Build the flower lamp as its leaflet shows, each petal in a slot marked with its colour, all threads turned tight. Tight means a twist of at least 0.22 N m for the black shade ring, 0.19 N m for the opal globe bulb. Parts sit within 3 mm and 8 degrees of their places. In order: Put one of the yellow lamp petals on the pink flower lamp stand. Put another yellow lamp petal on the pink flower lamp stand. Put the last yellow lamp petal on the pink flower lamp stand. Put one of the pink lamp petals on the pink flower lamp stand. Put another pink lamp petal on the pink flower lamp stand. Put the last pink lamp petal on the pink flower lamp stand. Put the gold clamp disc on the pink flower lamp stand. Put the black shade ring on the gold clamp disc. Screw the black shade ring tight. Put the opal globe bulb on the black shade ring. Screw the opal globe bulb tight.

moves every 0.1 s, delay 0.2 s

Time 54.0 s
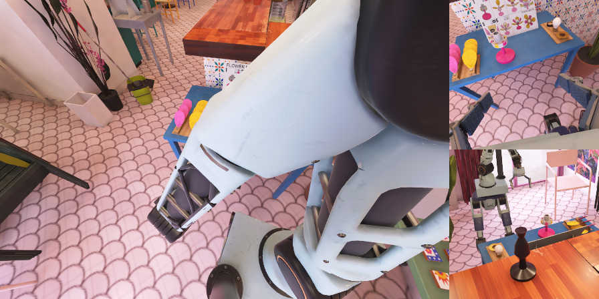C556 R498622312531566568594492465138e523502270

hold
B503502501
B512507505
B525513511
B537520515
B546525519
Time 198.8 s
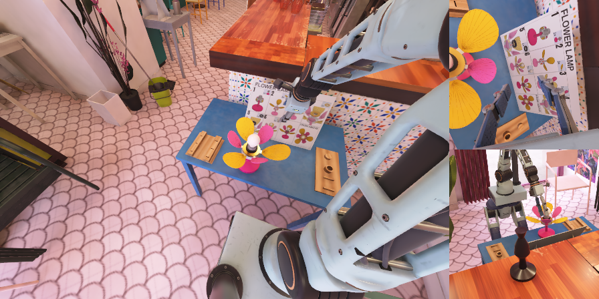C556 R567610376510586550526449582065e543500271

hold
hold
hold
hold
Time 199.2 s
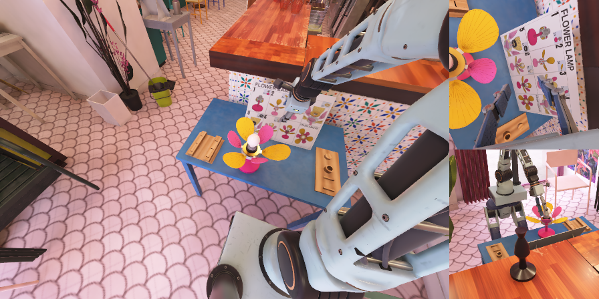C556 R567610376510586550526449582065e543500271

done
